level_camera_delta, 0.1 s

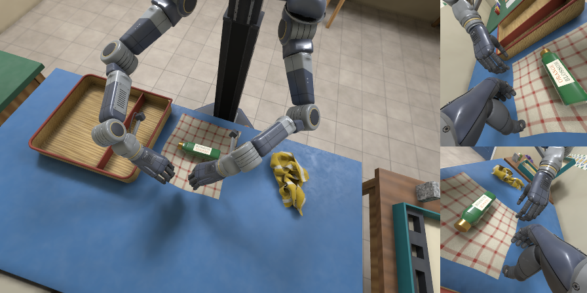R -149 743 269, 0 100 0, 94 0 -35, 54, tips 15 12 124, 21 81 125, 4 81 125, -12 82 122, -27 84 109. L 19 743 238, 5 100 -6, 100 -5 0, 59, tips 15 -10 125, 21 -83 126, 4 -84 126, -12 -84 122, -28 -86 110. Base. Camera 817, 8 89 44, 100 -9 0

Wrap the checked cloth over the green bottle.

R500501500t500500500i500500500m500500500r500500500l500500500 L506501485505516503501t500500500i500500500m500500500r500500500l500500500 B500500500
